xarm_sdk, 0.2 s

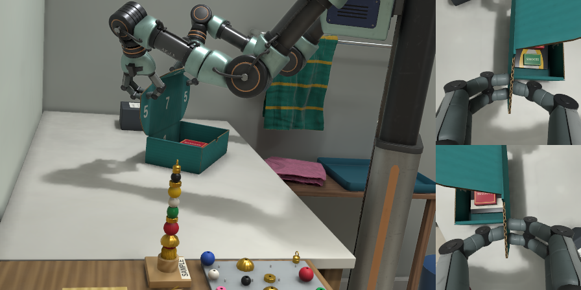R 534 -147 987, -3 50 -87, 100 -2 -5, 0, tips 0 -10 129, 12 5 130, -12 5 131. L 541 133 987, -3 -51 -86, -100 2 2, 0, tips 0 11 129, 12 -4 130, -12 -5 130. Base. Camera -26 1445 1270, 25 -93 -27, -95 -29 11
right.set_servo_cartesian([533.5, -147.4, 986.9, -177.0, -29.9, 87.2])
right.set_gripper_position(0)
right.move_thumb(0.0, -10.3, 129.1)
right.move_index(11.5, 5.1, 130.0)
right.move_middle(-11.5, 4.9, 130.7)
left.set_servo_cartesian([541.0, 132.8, 986.5, 178.6, -30.7, -90.4])
left.set_gripper_position(0)
left.move_thumb(0.0, 10.7, 128.8)
left.move_index(11.5, -4.4, 129.9)
left.move_middle(-11.5, -4.6, 130.3)
base.move(0.0, 0.0, 0.0)

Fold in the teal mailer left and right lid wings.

right.set_servo_cartesian([531.8, -147.9, 987.7, -176.9, -29.9, 82.1])
right.move_thumb(0.0, -1.7, 124.0)
right.move_index(11.5, 0.2, 126.4)
right.move_middle(-11.5, -3.0, 126.2)
left.set_servo_cartesian([539.2, 132.7, 987.3, 177.9, -30.6, -85.3])
left.move_thumb(0.0, 3.1, 123.7)
left.move_index(11.5, 1.1, 126.5)
left.move_middle(-11.5, 2.1, 126.0)
base.move(0.1, 0.1, 0.0)
